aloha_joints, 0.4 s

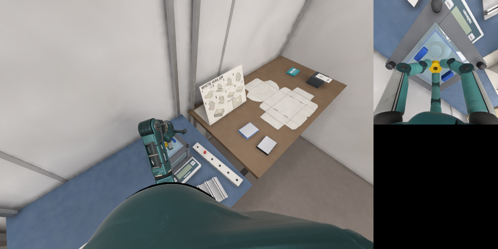R joints -3 15 112 -30 -98 -141, 481 -37 202, 0 0 -100, -66 75 0, 21, tips 0 -19 152, 16 9 152, -17 10 152. Torso joints 840. Base. Camera 100 -22 876, 56 -18 -81, -30 -95 0
[-0.046, 0.264, 1.946, -0.532, -1.703, -2.456, 0.15, 0.000, -0.019, 0.152, 0.016, 0.009, 0.152, -0.017, 0.010, 0.152, 0.840, 0.000, 0.000, 0.000]

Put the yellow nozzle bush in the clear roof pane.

[-0.045, 0.260, 1.943, -0.532, -1.697, -2.453, 0.04, 0.000, -0.007, 0.147, 0.005, -0.001, 0.145, -0.007, 0.000, 0.146, 0.840, 0.000, 0.000, 0.000]
